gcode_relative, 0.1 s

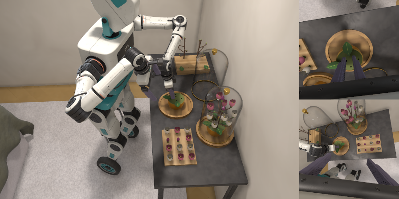R 385 -191 446, 21 37 -90, 18 -92 -34, 128. L 404 74 106, 21 9 -97, -39 92 0, 22. Base. Camera 677 -1008 1336, -24 61 -75, 93 36 -1

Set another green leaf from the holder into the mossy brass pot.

T2 G91 G1 X-0.1 Y0.7 Z18.9
